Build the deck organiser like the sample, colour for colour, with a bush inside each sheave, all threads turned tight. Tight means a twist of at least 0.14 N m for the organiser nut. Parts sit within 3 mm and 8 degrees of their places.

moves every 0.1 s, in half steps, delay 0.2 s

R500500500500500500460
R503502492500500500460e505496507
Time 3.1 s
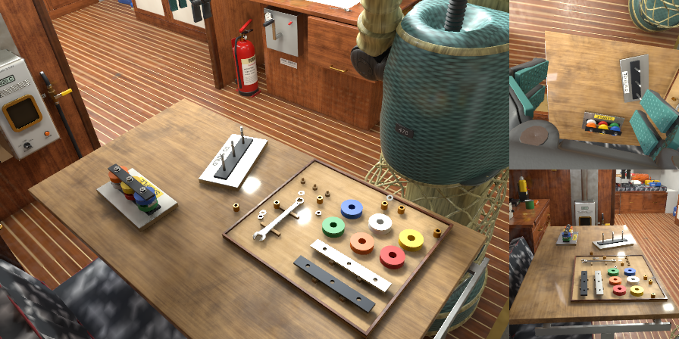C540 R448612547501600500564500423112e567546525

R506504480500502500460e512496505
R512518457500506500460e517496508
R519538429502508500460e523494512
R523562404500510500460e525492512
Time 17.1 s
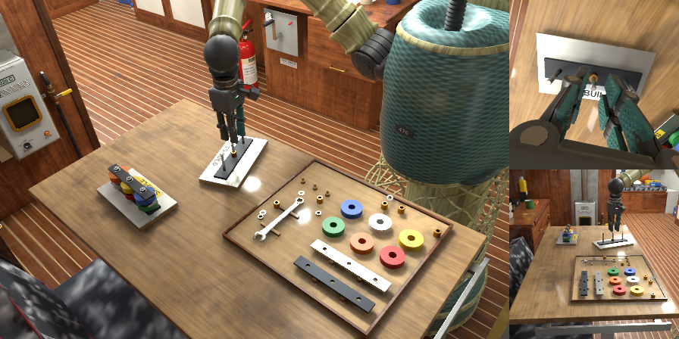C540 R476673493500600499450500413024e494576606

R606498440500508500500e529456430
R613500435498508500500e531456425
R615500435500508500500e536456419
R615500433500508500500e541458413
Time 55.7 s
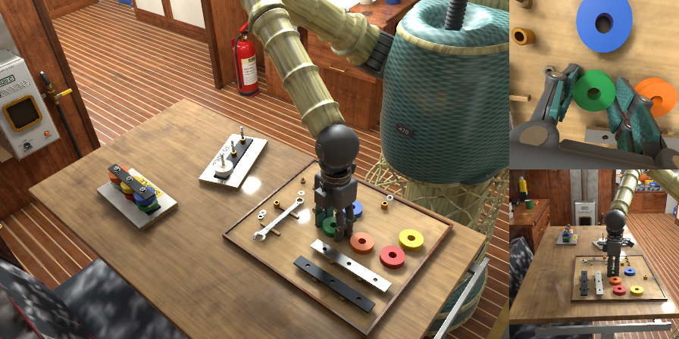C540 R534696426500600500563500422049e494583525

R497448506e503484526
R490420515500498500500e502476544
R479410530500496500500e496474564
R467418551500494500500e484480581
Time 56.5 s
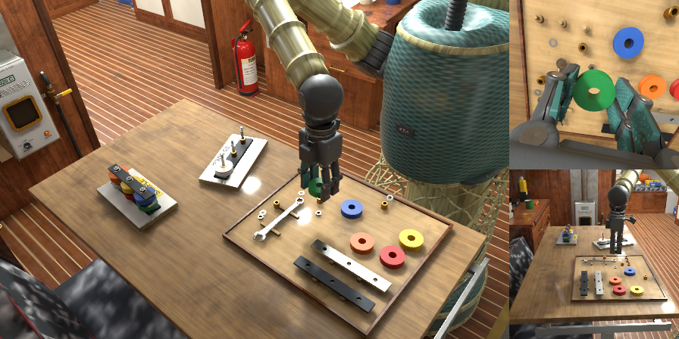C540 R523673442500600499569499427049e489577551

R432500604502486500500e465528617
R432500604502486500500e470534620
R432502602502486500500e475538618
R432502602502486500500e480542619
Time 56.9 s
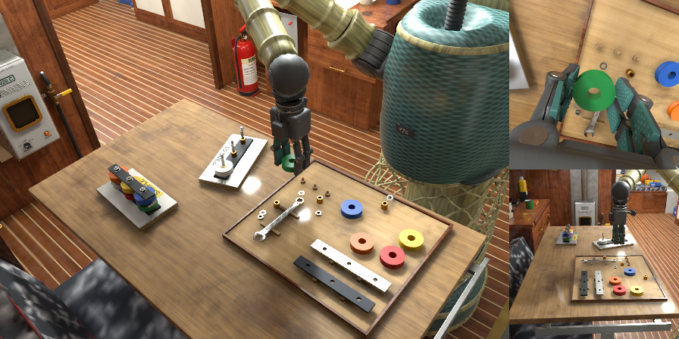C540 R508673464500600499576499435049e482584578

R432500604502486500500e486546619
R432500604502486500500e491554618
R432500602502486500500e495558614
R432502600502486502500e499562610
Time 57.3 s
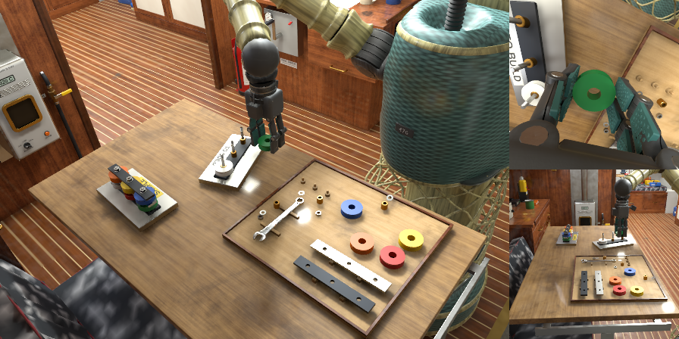C540 R494673487501600499582499443049e478594605

R439502589502486502500e503558597
R451504574502490500500e505552575
R465510551504492500500
R481518528
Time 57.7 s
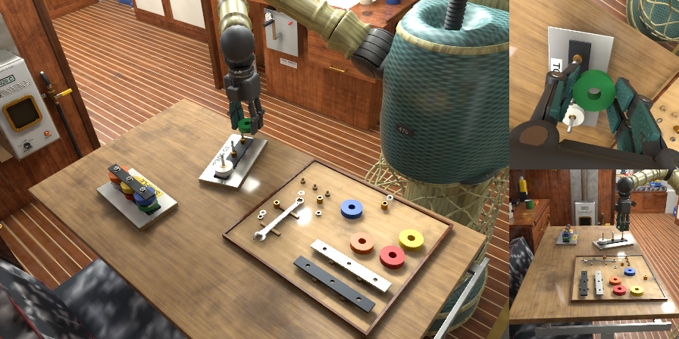C540 R481673506501600499587499451049e479607626

R493518511502498502500
hold
R500500500
hold
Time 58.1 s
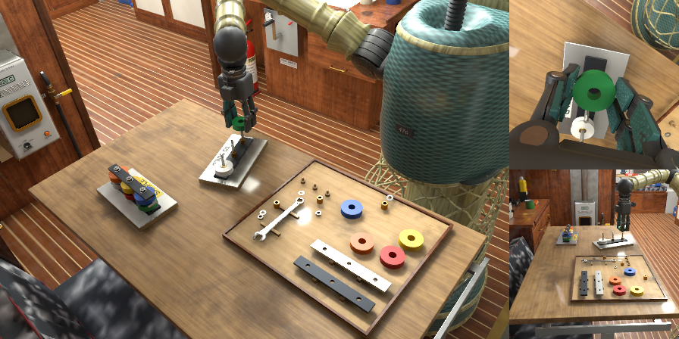C540 R478676510500600500588500453049e479611630

hold
R500512500
R498524500
R498536500
R500540500
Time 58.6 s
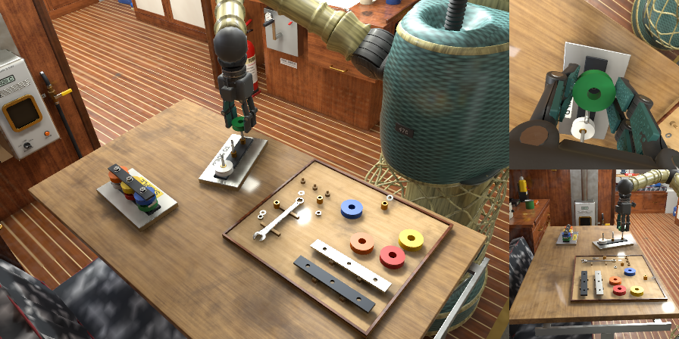C540 R478678510500600500588500453049e478611630

R502534498
R502524498e492514497
R502512500e496512502
hold
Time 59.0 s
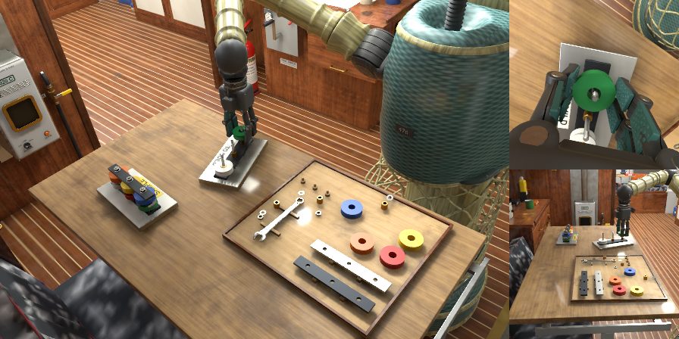C540 R478686510500600500588500453049e477614629

hold
hold
R500500498
hold
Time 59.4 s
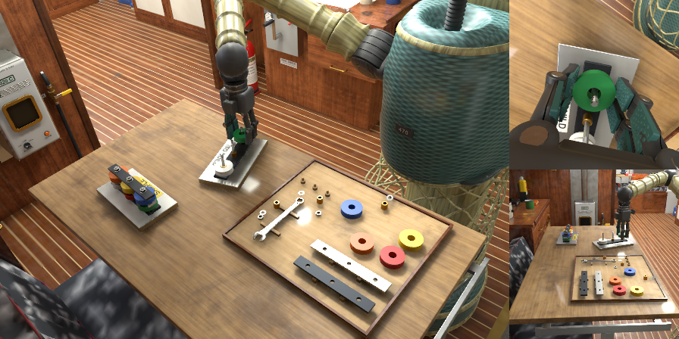C540 R478687510500600500588500453049e477614629

hold
R502502500
R502504500
R500508500
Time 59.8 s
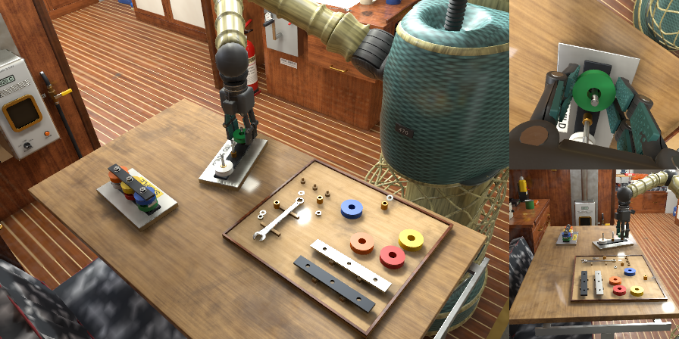C540 R478687510500600500588500453049e477614629

R500508498
R500508498
R500508500
R502508500
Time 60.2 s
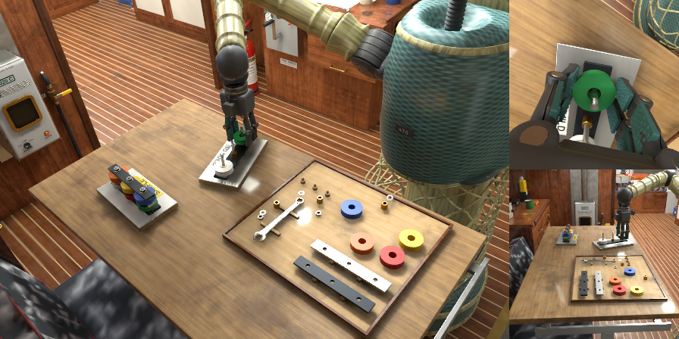C540 R478689510500600500588500453049e476615629

R502508500
R500508500
R500508500
R500508500
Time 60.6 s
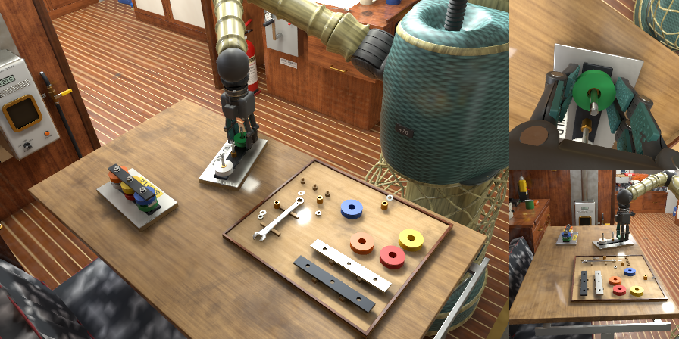C540 R478691510500600500588500453049e476615629

hold
R502502498
hold
hold
hold
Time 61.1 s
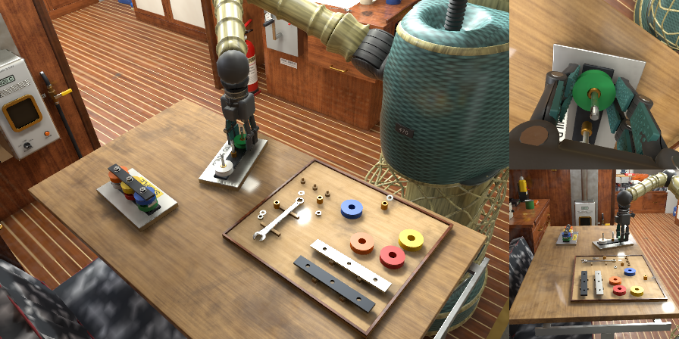C540 R478692510500600500588500453049e476615629

R500500500
hold
hold
hold
R502500498500500500515
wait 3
R500492500
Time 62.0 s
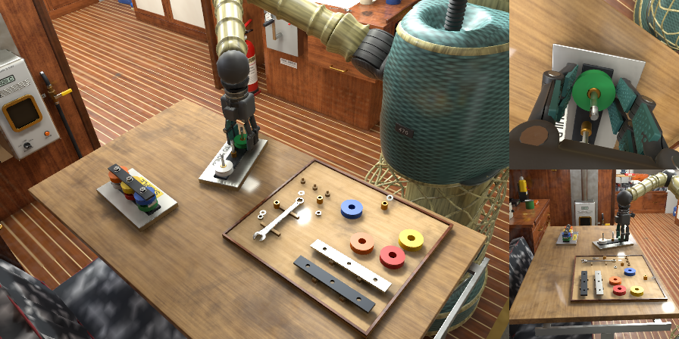C540 R478692510500600500588500453064e476615629

R500478500
R500456498
R500428498
R507414495500502500500e514474501
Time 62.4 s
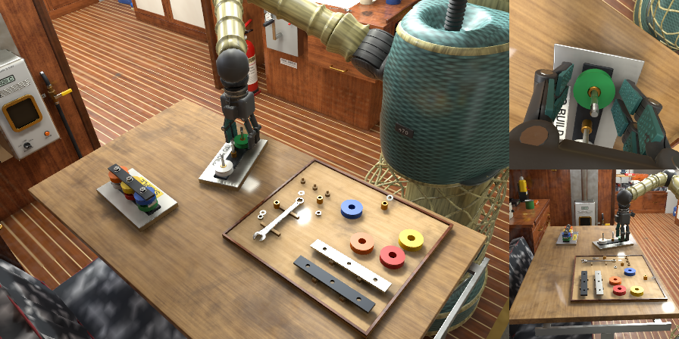C540 R478689510500600500588500453064e477614629

R516426483500504500500
R528450464500508500500
R546476440502516500500
R562492422502520500500e498440415
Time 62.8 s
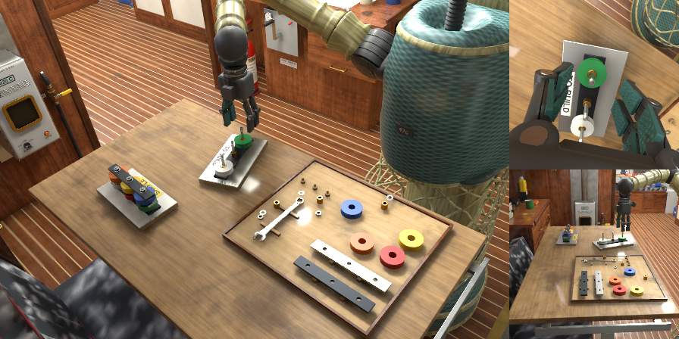C540 R479673508500600499587500451064e480606626

R571500408500524500500e498440399
R576502405498526500500e505436390
R580500403498526500500e513434385
R580500401498526500500e520442381
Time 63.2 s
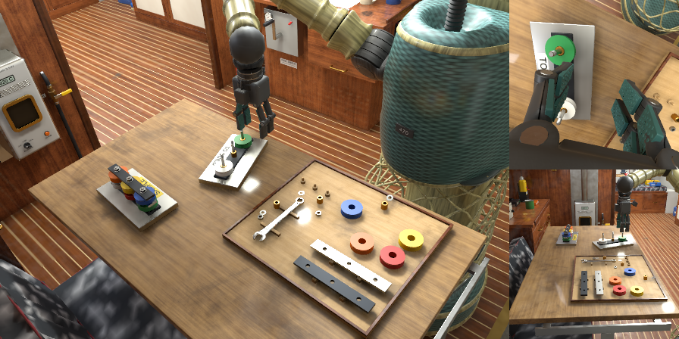C540 R493671490500600501578501438064e480592605

R578500399498526500500e524446380
R578500401498526498500e530452380
R580500401498526498500e536456381
R580500401498526500500e539462383
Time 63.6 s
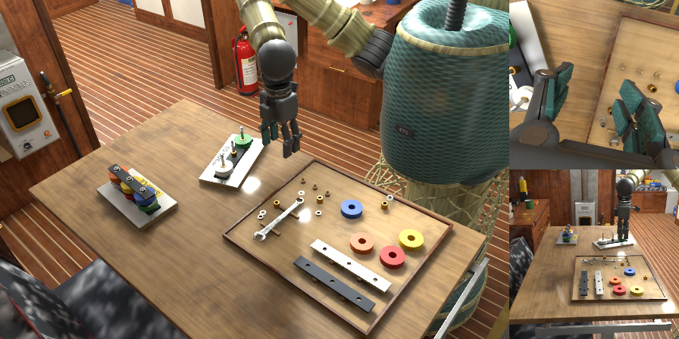C540 R510671469499600501565501424064e485579578

R578500399498526500500e545466384
R578500401498526500500e551472386
R578500401498526500500e555476389
R578500401498526500500e559480393
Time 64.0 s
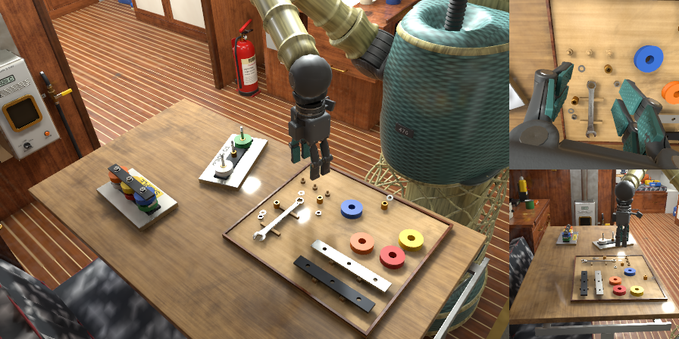C540 R527671448500600501549501413064e496571552

R578502399496526500500e562486396
R578510401498526500500e565494394
R578528401498526500500e565504390
R576548405498524500500e563514390
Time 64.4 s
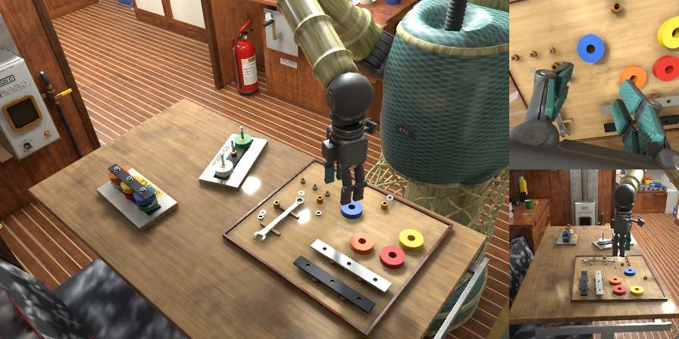C540 R544672426500600501531501405064e509568528

R566566416498522500500e556524397
R551566433496518500500
R532550455496512500500
R519528474
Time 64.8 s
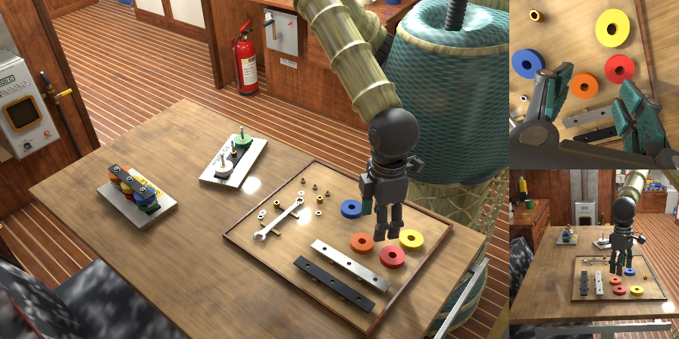C540 R559683407500600501514501401064e522572506

R507512489498502500500
hold
hold
hold
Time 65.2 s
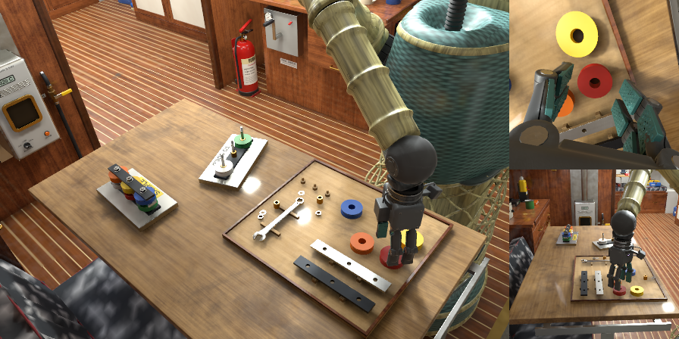C540 R563688402500600500509500400064e525574501

R500498500500492500500
R500496500500482500500
R500496500500468500500e474518501
R502498500500454500500
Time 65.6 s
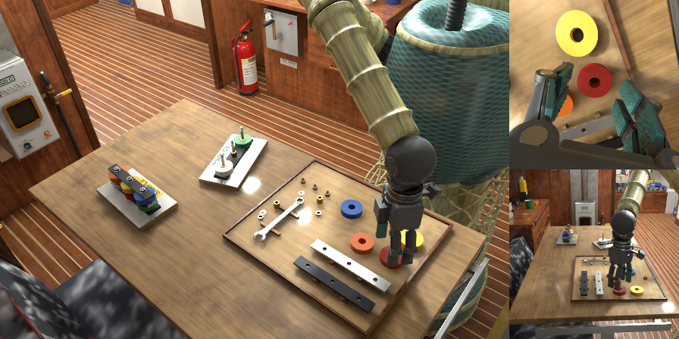C540 R562688402500600500514500401064e524574502

R500500500500440498500
R502500500502432500500e456536496
R502500500500434500500
R500502500500446500500
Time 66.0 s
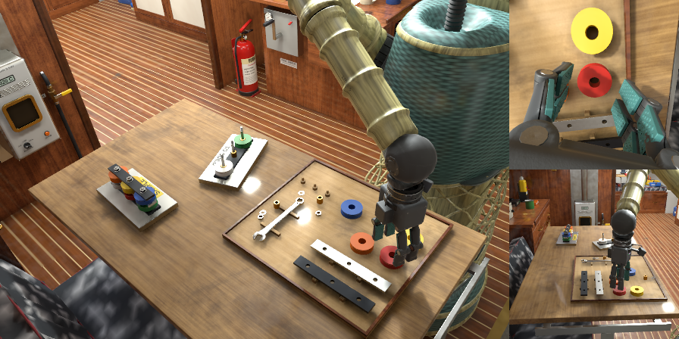C540 R563688402500600500550500413064e515581501

R502504500500462500500
R502504500500476500500
R500504500e490512497
R500502500
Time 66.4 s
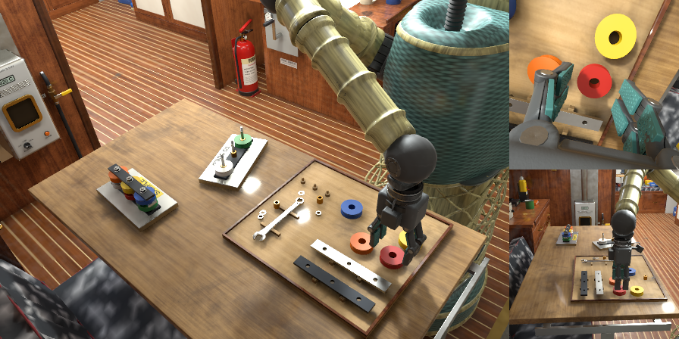C540 R563688402500600500577500437064e511585501

hold
hold
R500496500500508500500
R500494500500516500500
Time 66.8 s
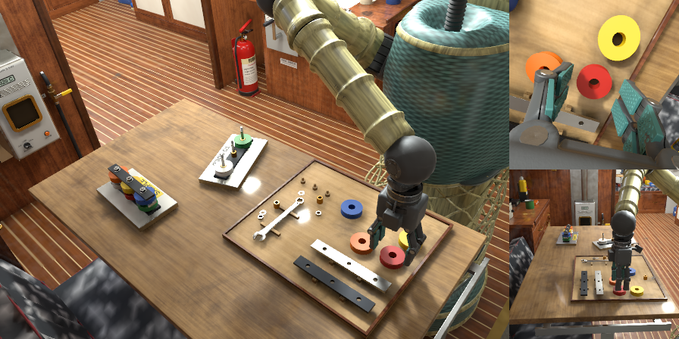C540 R563688402500600500579500439064e510586501

R502494500500532500500
R502498500500546500500e524478500
R500498500500560500500
R500500500500568500500e538468502
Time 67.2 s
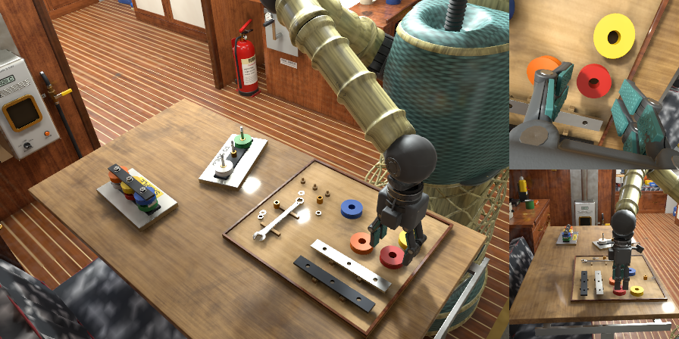C540 R563688402500600500567500425064e514582501

R500498500500564500500
R500498500500554500500
R500502500500538500500e524484500
R500504500500524500500
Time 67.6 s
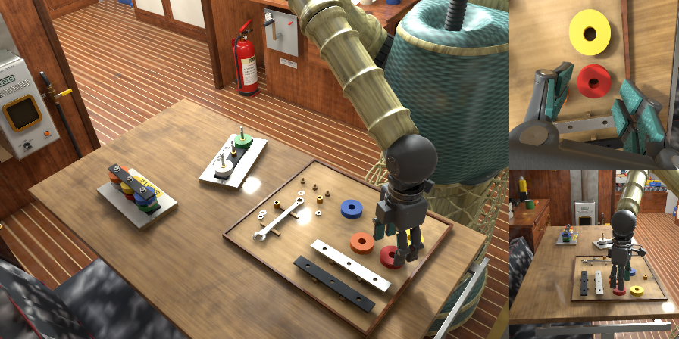C540 R563688402500600500525500403064e522575502

R498504500
hold
hold
R502500500500500500495
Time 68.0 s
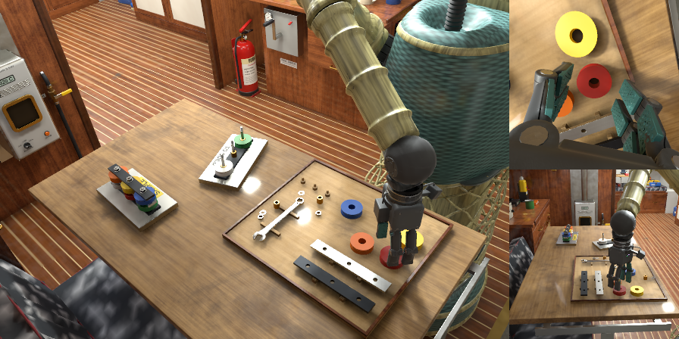C540 R563688402500600500510500401064e524574501

hold
hold
hold
R500502500500502500500
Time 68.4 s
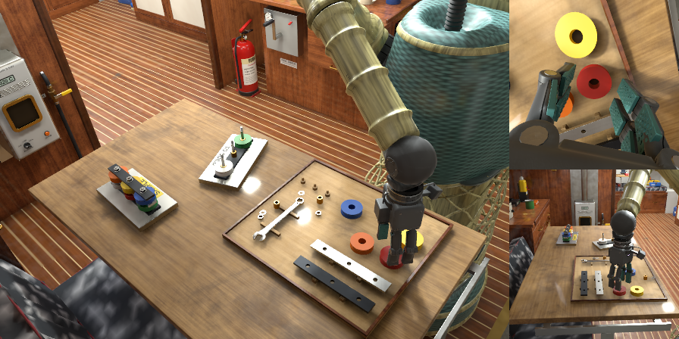C540 R563688402500600500510500401059e524574501

R500510500500504500500
R500520500500504500500
R500532500e499510488
R500534500e499512486
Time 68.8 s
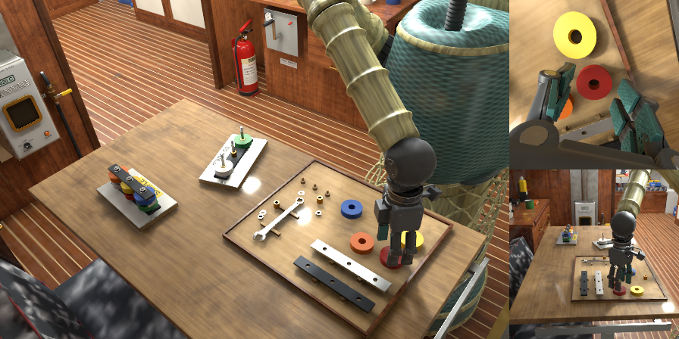C540 R563690402500600500508500400059e525575501

R500526500e499508490
R502514500e501504494
Re500502498
hold
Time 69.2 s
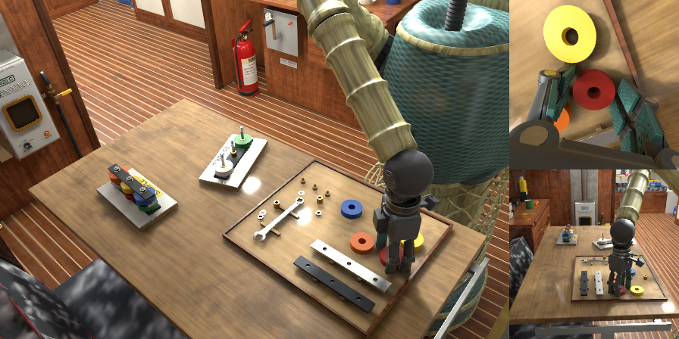C540 R563696402500600500508500400059e525577498

hold
R500500500500500500484
R500500500
hold
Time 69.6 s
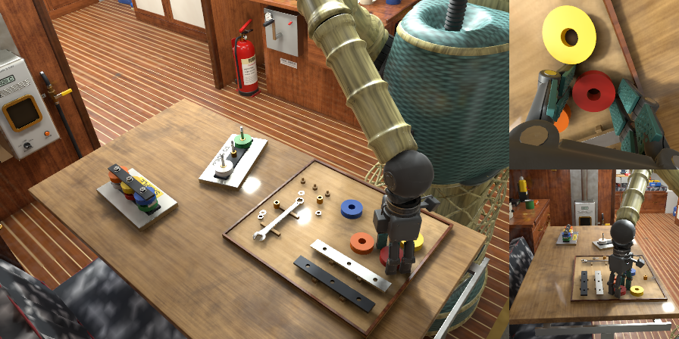C540 R563696402500600500508500400054e525577498

hold
R500496500
R500480502500500500492
R498458504e496484522
R484428517500496502500e486474543
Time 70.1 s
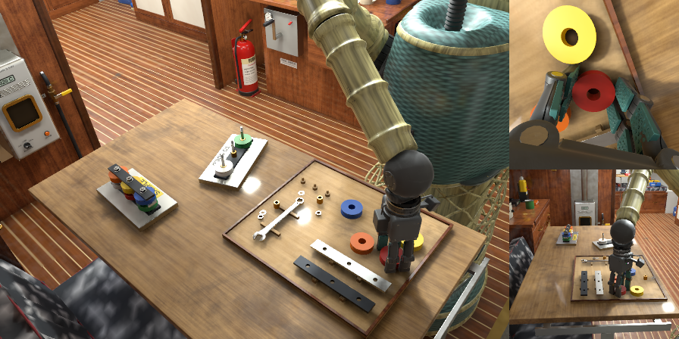C540 R563695402500600500508500400049e525576499

R467406533500490500500e473468568
R444412557500484500500e451470588
R426434575500478500500e436482598
R415466586502472500500e426494601
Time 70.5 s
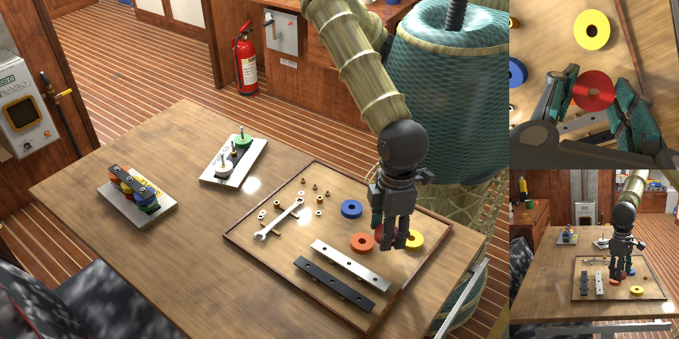C540 R556677410500600499515499401049e519570513

R409488594502470500500e424506601
R406498595502470500500e424514603
R406502595502470500500e428520606
R406502595504472500500e433526606
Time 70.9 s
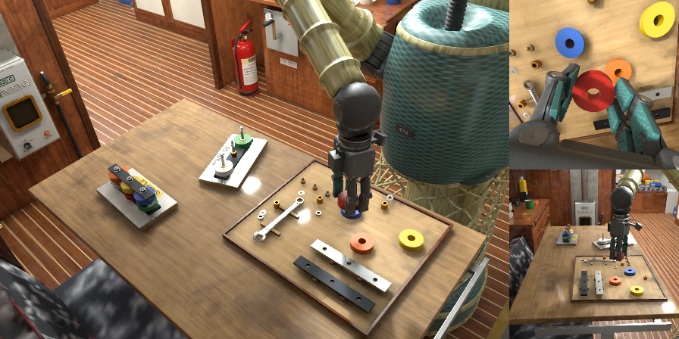C540 R537673429500600499536499407049e502570536

R406502595504472500500e437530610
R406502597502470500500e443534615
R406502595502470500500e449538616
R406500595502470500500e455544616
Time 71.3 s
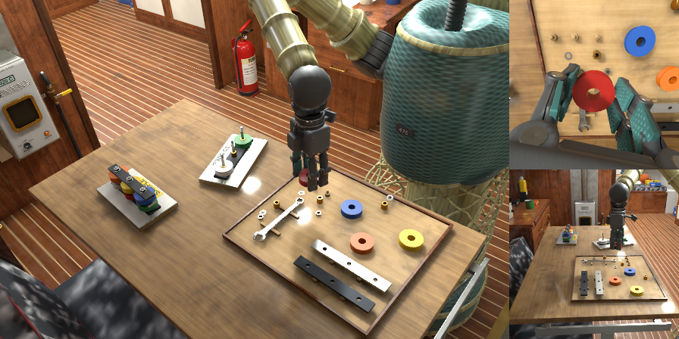C540 R517673449500600499555499417049e489577560

R406500595502470500500e461546615
R406502595502470502500e467550615
R406502595502470502500e473554612
R406502595502470500500e479556611
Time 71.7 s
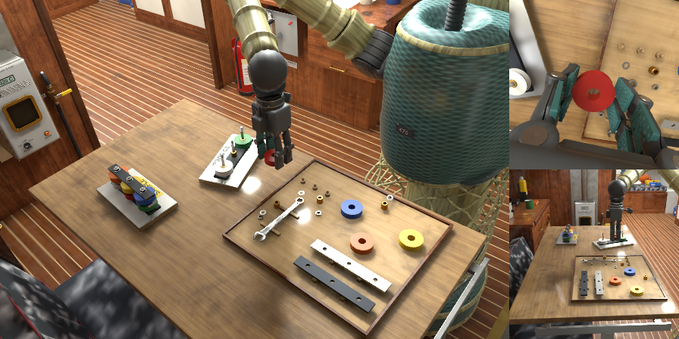C540 R497673470500600499572499431049e480587586

R411502592502472500500e486556603
R422504581502476502500e492552586
R438506564502480502500e496544566
R460512540502486500500
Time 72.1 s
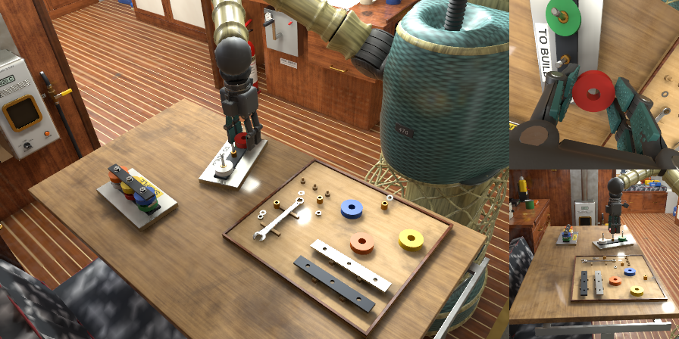C540 R478673489500600499585499447049e476600609

R478518520
R491514507502498502500
hold
hold
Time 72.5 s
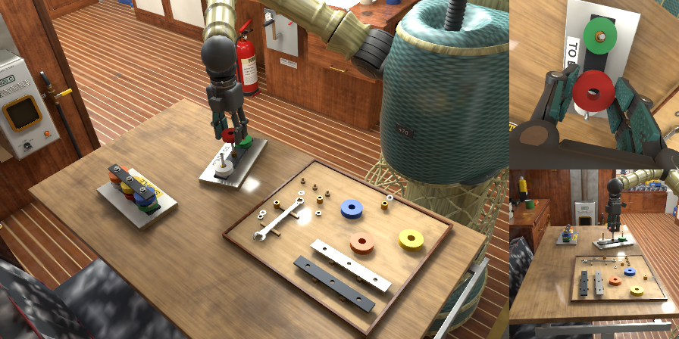C540 R472676495500600500588500453049e476604615

hold
R500512498
R500526498
R502536498
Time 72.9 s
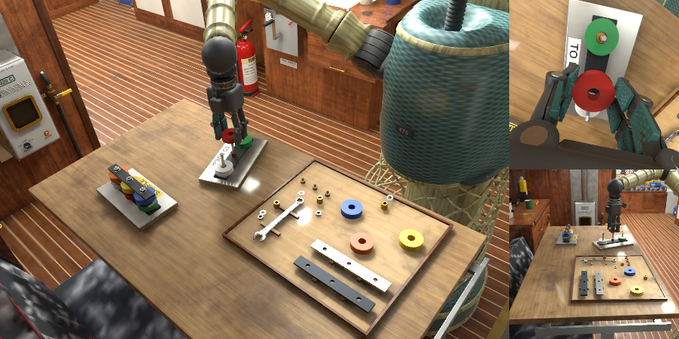C540 R472677495500600500588500453049e476604615

R502538500e490516497
R502534500
R500526500
R500514500
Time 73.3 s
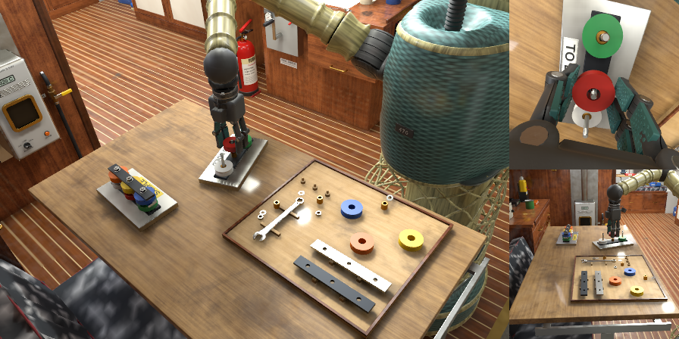C540 R472685495500600500588500453049e474607614

hold
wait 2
R502500498
R502502498
R502506500
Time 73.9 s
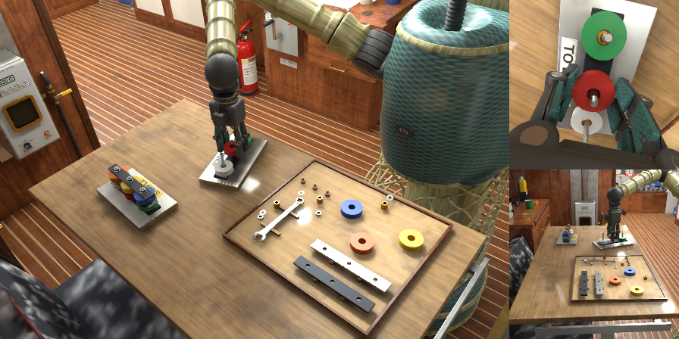C540 R472687495500600500588500453049e474607614

R502508500
R500508500
R500508498
R502508498
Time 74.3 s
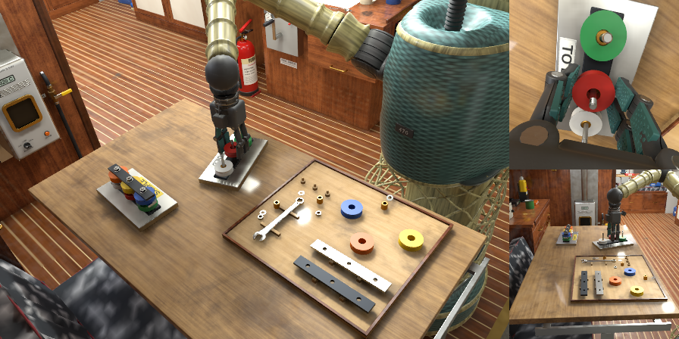C540 R472688495500600500588500453049e473607613

R502508500
R500508500
R500508500
R500508500
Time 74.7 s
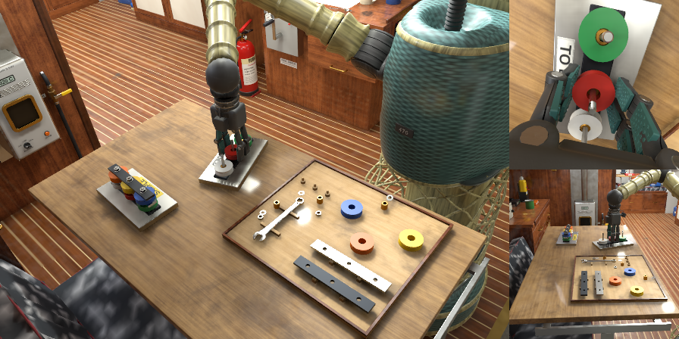C540 R472690495500600500588500453049e473608613

R502506500
hold
hold
R500500498500500500512
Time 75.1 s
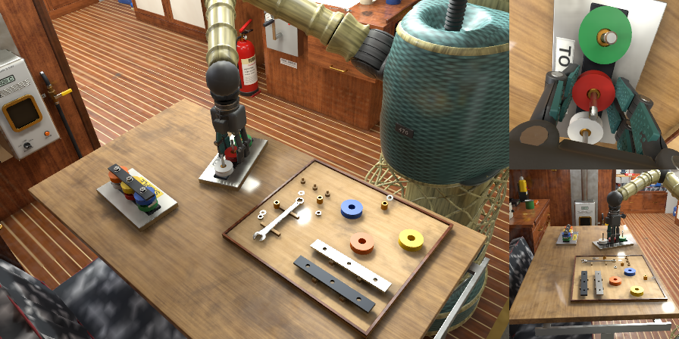C540 R472692495500600500588500453049e473608613

hold
hold
R502500500
R502496500
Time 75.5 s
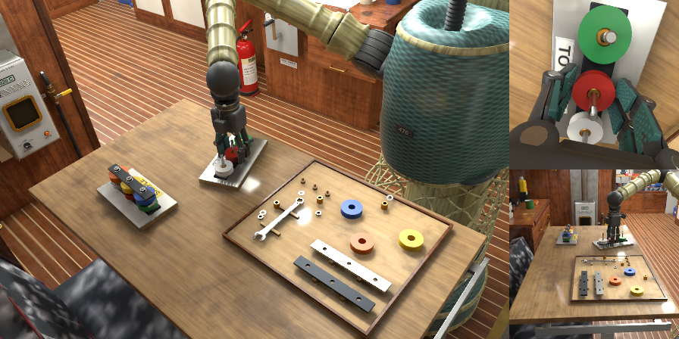C540 R472692495500600500588500453061e473608613

R500480500e502500504
R500460498e506494505
R502430498e512482505
R505410494500498500500e516472502
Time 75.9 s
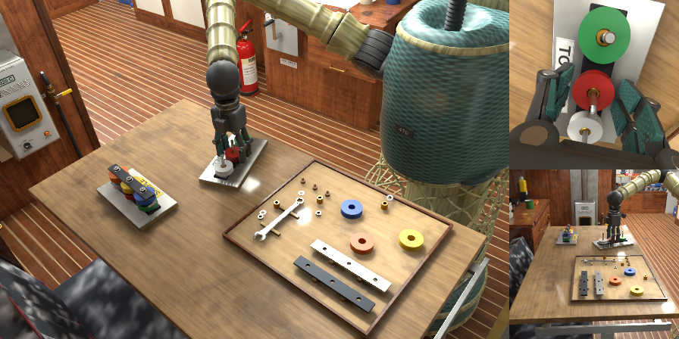C540 R472689495500600500588500453061e473608614

R514420481500492500500
R528450462502486498500
R544476436502476498500
R559494413500468500500e493470411
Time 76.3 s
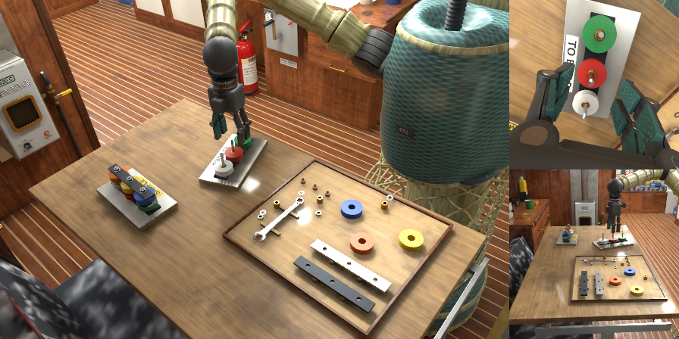C540 R474673493500600499590500456061e476601611

R570500398500462500500e492474395
R574500395500458500500e495476385
R577500391500458500500e499478381
R577500391498458500500e504482380
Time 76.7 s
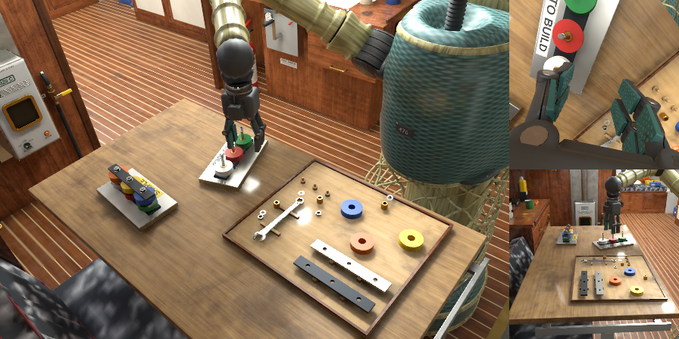C540 R487671474500600501598500480061e475594588

R575502391498458500500e508488380
R575502391498458500500e512494381
R575500391498458500500e516500381
R577500391498458498500e521504382
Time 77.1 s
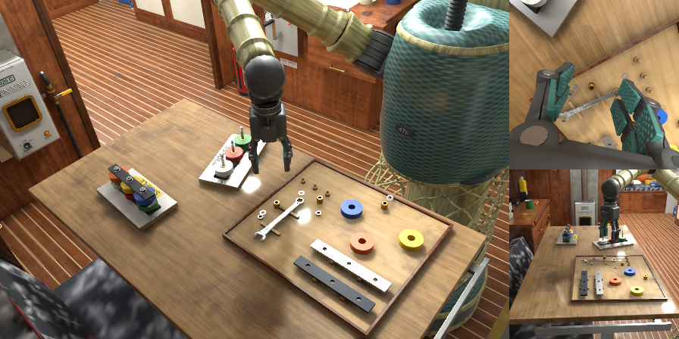C540 R503671450500600501599500512061e477591561

R577500391498458498500e525510382
R575506391498458500500e530516380
R575520391498458500500e532524378
R575538393498460500500e532534380
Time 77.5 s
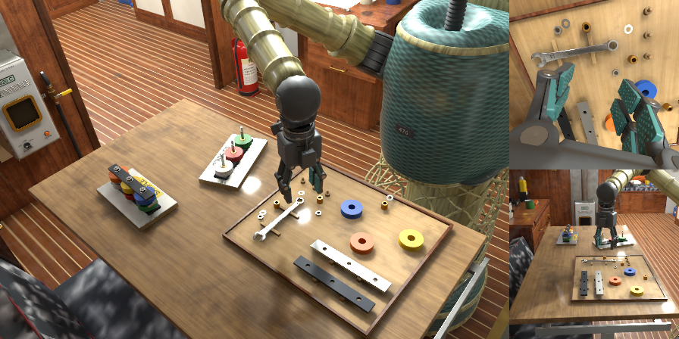C540 R520671427500600501591499542061e482593535

R568560402498464500500e529544388
R558574415498468500500e528548402
R540562440498476500500e519542429
R524540464498486500500
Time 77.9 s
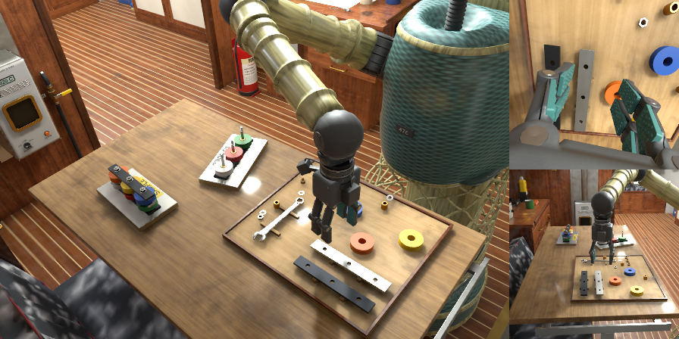C540 R535681405500600501575499566061e489601510

R510518485
hold
hold
hold
